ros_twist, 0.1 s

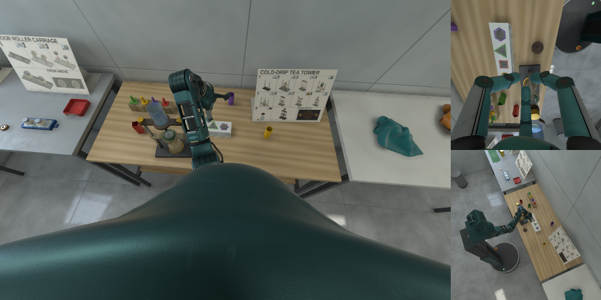R 529 111 295, 0 0 -100, -86 50 0, 21, tips 0 -20 151, 16 9 150, -16 9 150. Base. Camera 91 3 883, 43 2 -90, 6 -100 0

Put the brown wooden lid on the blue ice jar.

twist: {linear: {x: -0.055, y: -0.045, z: -0.223}, angular: {x: 0.02, y: 0.00, z: -0.17}}
gripper: {position: 0.030}
thumb: {thumb_x: 0.000, thumb_y: 0.000, thumb_z: 0.000}
index: {index_x: 0.000, index_y: 0.000, index_z: 0.000}
middle: {middle_x: 0.000, middle_y: 0.000, middle_z: 0.000}
cmd_vel: {linear: {x: 0.000, y: 0.000}, angular: {z: 0.00}}
